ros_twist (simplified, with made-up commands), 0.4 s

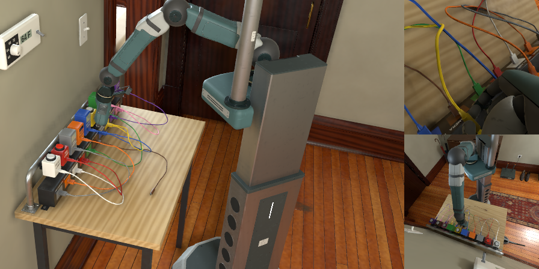R 407 483 128, 61 -14 -78, -64 49 -59, 0, tips 17 35 106, 18 56 108, 7 45 62. Base. Camera -1180 1057 1216, 69 -46 -55, -49 -86 11

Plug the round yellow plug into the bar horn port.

twist: {linear: {x: 0.014, y: 0.005, z: -0.001}, angular: {x: 0.15, y: -0.10, z: -0.04}}
gripper: {position: 0.000}
thumb: {thumb_x: 0.000, thumb_y: 0.000, thumb_z: 0.000}
index: {index_x: 0.000, index_y: 0.000, index_z: 0.000}
middle: {middle_x: 0.000, middle_y: 0.000, middle_z: 0.000}
cmd_vel: {linear: {x: 0.000, y: 0.000}, angular: {z: 0.000}}
